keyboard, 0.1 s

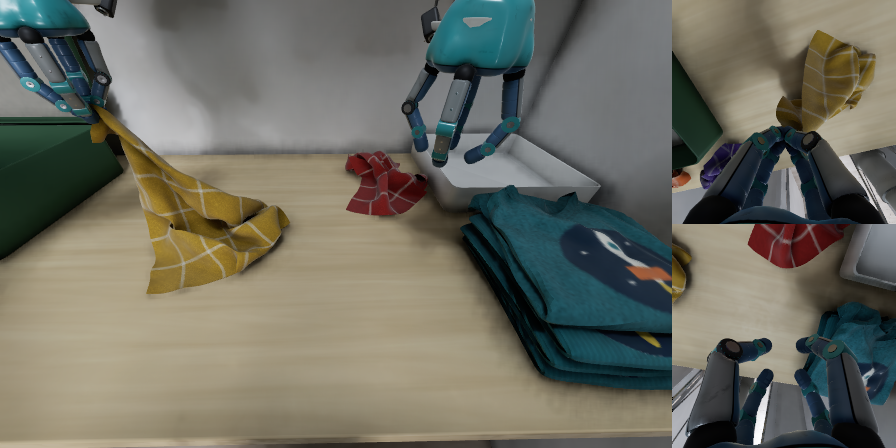R 127 109 267, 0 100 0, 85 1 -53, 40, tips 0 -27 123, 27 0 123, 0 26 123, -27 0 123. L -315 86 329, 0 100 0, 88 0 47, 0, tips 0 5 125, 4 0 124, 0 -4 121, -9 0 124. Base. Head 8 40. Camera 1096, 0 64 77, 100 0 0

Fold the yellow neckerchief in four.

R> a1 L> d7 w5 e1 B 0 -1 0.9
